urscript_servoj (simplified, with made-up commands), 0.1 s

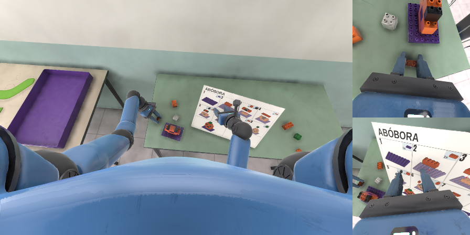R joints 13 -24 129 19 -59 156, 444 -238 208, 76 11 -65, 14 -99 0, 47. L joints 4 20 53 33 -96 55, 468 123 25, -30 -56 -77, -89 46 1, 30. Torso joints 728. Base. Camera 90 0 891, 41 0 -91, 0 -100 0
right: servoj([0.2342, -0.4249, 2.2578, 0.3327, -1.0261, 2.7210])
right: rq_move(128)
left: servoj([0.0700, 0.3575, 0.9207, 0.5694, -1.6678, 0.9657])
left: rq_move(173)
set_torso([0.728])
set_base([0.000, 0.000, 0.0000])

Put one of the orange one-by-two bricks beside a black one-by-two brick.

right: servoj([0.2406, -0.4204, 2.2638, 0.3289, -1.0353, 2.7274])
right: rq_move(104)
left: servoj([0.0699, 0.3524, 0.9382, 0.5702, -1.6781, 0.9723])
left: rq_move(255)
set_base([0.000, 0.000, -0.0001])
